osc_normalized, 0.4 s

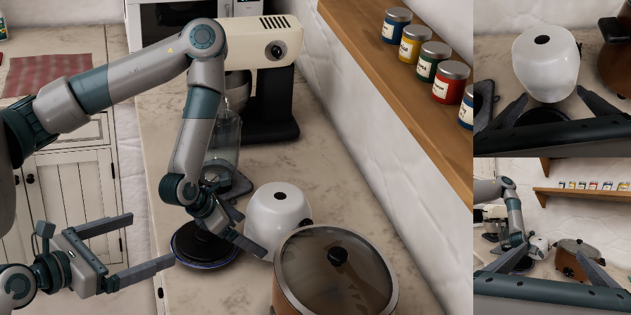R 524 101 312, 29 94 -17, 96 -29 0, 128. L 524 471 52, 38 57 -73, 83 -56 0, 127. Camera 1135 -561 1129, -44 69 -58, 83 55 2

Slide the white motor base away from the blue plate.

[0.003, -0.002, 0.001, 0.000, 0.000, 0.000, -1.00, 0.028, 0.118, -0.001, -0.001, 0.003, 0.012, -0.99]
